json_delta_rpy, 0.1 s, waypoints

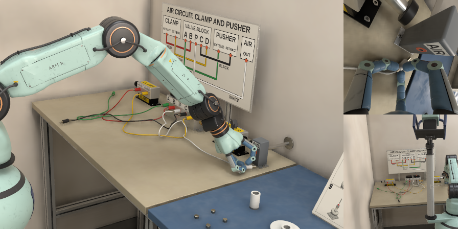R 706 -211 7, 52 -29 -80, -6 -95 30, 10, tips 0 -13 132, 11 7 131, -11 8 132. Base. Camera -275 -1205 671, 53 78 -34, 83 -55 4

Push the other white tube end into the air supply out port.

{"arm": {"position": {"x": -0.4, "y": -1.0, "z": -2.9}, "rotation": {"roll": 0.0, "pitch": 0.3, "yaw": 0.5}, "grip": 0.00, "thumb": {"thumb_x": 0.0, "thumb_y": 3.0, "thumb_z": -1.7}, "index": {"index_x": -3.7, "index_y": -1.8, "index_z": -1.3}, "middle": {"middle_x": 4.5, "middle_y": -4.2, "middle_z": -3.3}}, "base": {"forward": -0.3, "left": -0.2, "turn_left": 0.0}}
